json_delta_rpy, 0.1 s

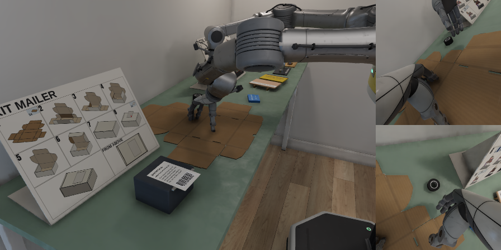R 700 -187 869, -27 55 -79, 28 -75 -61, 63, tips 12 12 134, 25 93 135, 6 90 135, -11 90 131. L 676 15 795, 2 -1 -100, -82 57 -2, 104, tips 9 11 133, 25 -113 135, 5 -118 134, -11 -113 131. Base. Camera 405 978 1282, 30 -84 -45, -94 -33 0

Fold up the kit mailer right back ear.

{"right": {"position": {"x": 3.9, "y": 0.7, "z": -7.4}, "rotation": {"roll": 0.9, "pitch": 0.9, "yaw": -0.2}, "grip": 0.43, "thumb": {"thumb_x": 0.5, "thumb_y": 2.1, "thumb_z": 0.0}, "index": {"index_x": 0.0, "index_y": -3.5, "index_z": 0.1}, "middle": {"middle_x": 0.0, "middle_y": -3.3, "middle_z": 0.0}, "ring": {"ring_x": 0.0, "ring_y": -3.4, "ring_z": 0.0}}, "left": {"position": {"x": -4.0, "y": -1.1, "z": -1.0}, "rotation": {"roll": 0.2, "pitch": -0.4, "yaw": 0.5}, "grip": 0.92, "middle": {"middle_x": 0.0, "middle_y": 1.2, "middle_z": -0.2}}}
